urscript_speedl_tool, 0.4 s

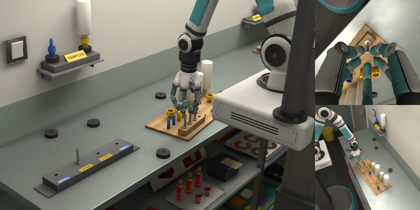R 134 744 1573, 0 100 0, -70 0 72, 28, tips 0 -22 147, 21 -7 146, 13 18 147, -13 17 147, -21 -6 146. Base. Camera 865, 2 42 91, 100 -4 0

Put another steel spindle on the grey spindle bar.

speedl(in_tool([0.003, 0.000, 0.095, 0.00, 0.00, 0.00]), a=5)
rq_move(210)
set_thumb([0.000, 0.000, 0.000])
set_index([0.000, 0.000, 0.000])
set_middle([0.000, 0.000, 0.000])
set_ring([0.000, 0.000, 0.000])
set_little([0.000, 0.000, 0.000])
set_base([0.000, 0.000, 0.000])
